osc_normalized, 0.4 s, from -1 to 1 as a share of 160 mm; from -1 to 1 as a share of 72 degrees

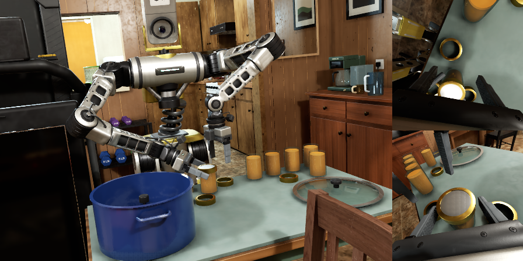R 297 53 91, 39 79 -47, 90 -44 -1, 86. L 285 114 135, -5 4 -100, 96 28 -4, 84. Base. Camera 1525 -345 492, -94 28 -18, 30 95 -9

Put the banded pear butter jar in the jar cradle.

[0.002, 0.004, 0.073, -0.290, 0.148, 0.006, -0.56, -0.111, 0.494, 0.020, 0.075, 0.037, 0.197, -0.52, 0.000, 0.000, 0.000]
